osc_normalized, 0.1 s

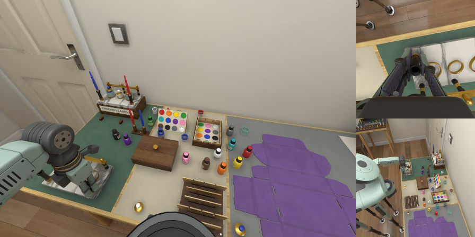R 464 271 49, -7 4 -100, 50 86 0, 16. Base. Camera 238 -9 547, 73 -8 -68, -11 -99 0

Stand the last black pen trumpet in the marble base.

[0.000, 0.000, 0.000, 0.000, 0.001, -0.114, 0.83, 0.000, 0.000, 0.000]
